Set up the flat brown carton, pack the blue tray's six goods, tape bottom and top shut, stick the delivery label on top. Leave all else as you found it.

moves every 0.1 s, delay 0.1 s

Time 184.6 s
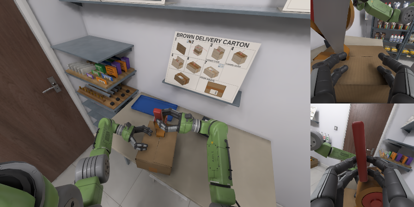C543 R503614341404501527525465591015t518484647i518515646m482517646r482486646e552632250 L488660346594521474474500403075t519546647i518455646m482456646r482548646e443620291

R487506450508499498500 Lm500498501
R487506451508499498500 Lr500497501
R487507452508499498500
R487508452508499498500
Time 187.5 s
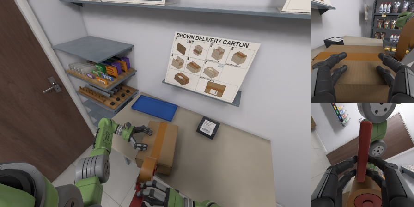C543 R486638277403501526511411544015t520485646i518517647m482512645r482481646e553628185 L488660347594521475474500403075t519546647i518455646m482454647r482545647e444620292

R501516502 Lm500503500
R501513504502500500500
R503500512496500501500
R505486520490500502500
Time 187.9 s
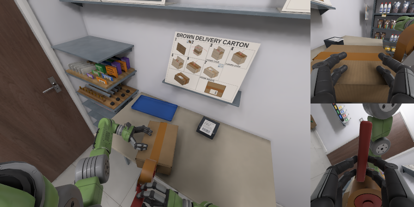C543 R486642279403501526512412547015t520485646i518517647m482512645r482481646e552630187 L488660347594521475474500403075t519546647i518455646m482454647r482545647e444620292

R507480525487500503500
R507481526487501504500i500463479m500472483r500538479 Lm500503499
R506485523489501503500
R505488518492500502500
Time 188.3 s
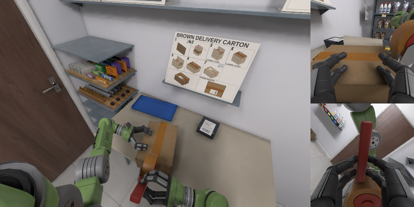C543 R488635287403501526517425564015t520485646i518517647m482512645r482480646e549632195 L488660347594521475474500403075t519546647i518455646m482454646r482546647e444620292

R504494511497500501500 Lm500503500
R502497507
Re501518500
Re500517499 Lm500504500
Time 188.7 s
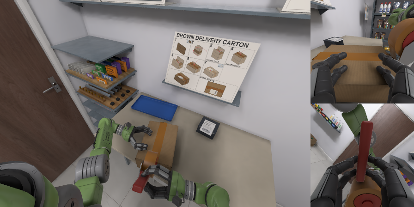C543 R489634290403501525517429568015t520486646i518517647m482512645r482480646e548633197 L488660347594521474474500404075t519546647i518455646m482454646r482545646e444620293

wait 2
R499503494499501500500t498525487i501463479m501472484r501539479 L501507498
R497502486495501501500 Lm500504501
R497482488494500502500i501463479m501471484r501539478
R499458495495500502500
